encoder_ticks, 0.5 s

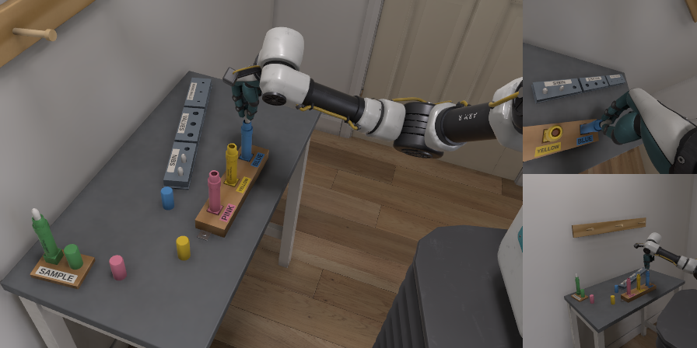R joints 15 42 103 14 -94 51, 458 -503 163, -6 1 -100, 64 -77 -4, 4, tips 15 36 124, 24 53 126, 6 56 125, -10 41 60, -22 40 54. Torso joints 343. Base. Camera 377 353 833, 3 -71 -71, -99 -10 5
2222,2521,3219,2205,977,2631,4,15,36,124,24,53,126,6,56,125,-10,41,60,-22,40,54,343,0,0,2048

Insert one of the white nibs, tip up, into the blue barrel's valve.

2219,2517,3214,2201,984,2631,0,16,41,123,23,50,125,6,54,124,-10,42,60,-21,40,55,343,0,0,2048
